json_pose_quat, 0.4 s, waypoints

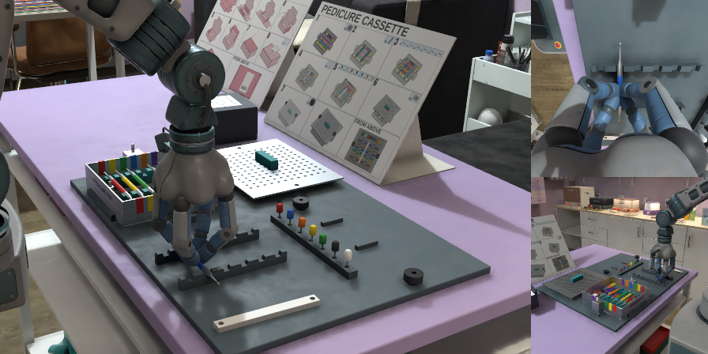R 370 -178 40, 1 0 -100, 71 -70 0, 2, tips 0 -10 154, 10 0 155, 0 11 154, -10 0 155. Base. Camera -19 -1006 544, 48 79 -39, 86 -51 2
{"arm": {"position": [0.370, -0.178, 0.040], "rotation": [0.000, 0.923, 0.385, 0.003], "gripper": 0.002, "thumb": [0.000, -0.010, 0.154], "index": [0.010, 0.000, 0.155], "middle": [0.000, 0.011, 0.154], "ring": [-0.010, 0.000, 0.155]}, "base": [0.000, 0.000, 0.000]}

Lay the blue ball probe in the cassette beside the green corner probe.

{"arm": {"position": [0.371, -0.176, 0.049], "rotation": [-0.002, 0.923, 0.385, -0.001], "gripper": 0.000, "thumb": [0.000, 0.009, 0.142], "index": [-0.020, 0.000, 0.132], "middle": [0.000, -0.018, 0.133], "ring": [0.020, 0.000, 0.132]}, "base": [0.000, 0.000, 0.001]}
